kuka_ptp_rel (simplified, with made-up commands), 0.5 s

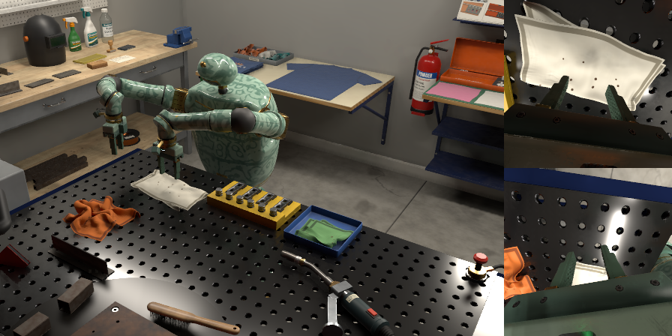R joints 130 50 -98 105 -113 119 -95, 518 -246 116, 0 0 -100, -94 -34 0, 44. L joints 132 12 -105 95 143 -95 105, 499 7 76, 0 0 -100, 0 -100 0, 64. Torso joints 174. Base. Camera 1786 1235 1026, -74 -49 -47, -56 83 1

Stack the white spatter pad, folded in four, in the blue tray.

L: PTP_REL {A1 -4.64, A2 -0.49, A3 -0.65, A4 -0.07, A5 -5.59, A6 2.86, A7 -2.64}
